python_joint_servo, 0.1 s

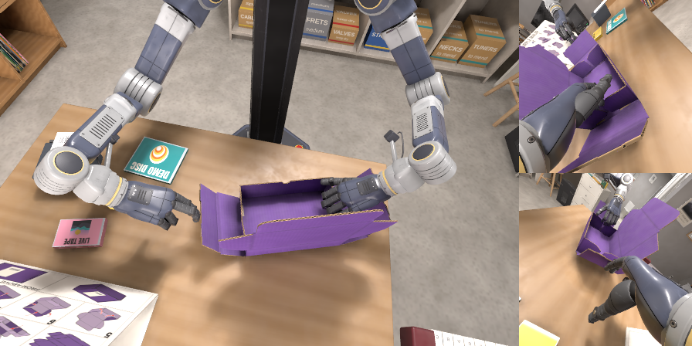R joints 42 55 -35 57 77 -103 -82, 533 -279 856, 2 16 -99, 13 98 17, 94, tips 16 -7 125, 23 100 125, 6 103 125, -10 41 66, -22 39 60. L joints 45 51 -67 80 81 -81 -63, 495 138 810, 3 -4 -100, -9 99 -4, 0, tips 64 -96 80, 22 -68 98, 5 -70 103, -13 -65 98, -30 -58 85. Torso joints 516. Base. Camera 786 -120 1475, -50 6 -86, 3 100 5
right.servo_j([0.729, 0.955, -0.612, 1.001, 1.342, -1.800, -1.436])
right.gripper.move(0.094)
right.move_thumb(0.016, -0.007, 0.125)
right.move_index(0.023, 0.100, 0.125)
right.move_middle(0.006, 0.103, 0.125)
right.move_ring(-0.010, 0.041, 0.066)
right.move_little(-0.022, 0.039, 0.060)
left.servo_j([0.788, 0.890, -1.164, 1.390, 1.413, -1.412, -1.095])
left.gripper.move(0.000)
left.move_thumb(0.064, -0.096, 0.080)
left.move_index(0.022, -0.068, 0.098)
left.move_middle(0.005, -0.070, 0.103)
left.move_ring(-0.013, -0.065, 0.098)
left.move_little(-0.030, -0.058, 0.085)
torso.move(0.516)
base.move(0.000, 0.000, 0.000)

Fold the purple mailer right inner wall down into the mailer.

right.servo_j([0.686, 0.938, -0.600, 1.043, 1.362, -1.794, -1.392])
right.gripper.move(0.085)
right.move_thumb(0.015, -0.004, 0.125)
right.move_index(0.023, 0.096, 0.126)
right.move_middle(0.006, 0.098, 0.125)
right.move_ring(-0.010, 0.040, 0.066)
right.move_little(-0.021, 0.039, 0.059)
left.servo_j([0.775, 0.885, -1.187, 1.356, 1.387, -1.413, -1.095])
left.move_index(0.024, -0.070, 0.102)
left.move_ring(-0.014, -0.066, 0.102)
left.move_little(-0.030, -0.059, 0.085)
torso.move(0.515)
